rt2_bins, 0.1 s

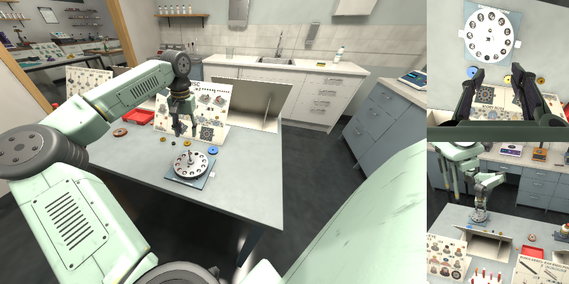R 674 -221 153, -1 0 -100, 70 72 0, 54. Base. Head -34 40. Camera 226 -48 492, 63 -43 -64, -56 -83 0

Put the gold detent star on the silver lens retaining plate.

0 141 123 117 128 128 141 141 128 128 128 128 128
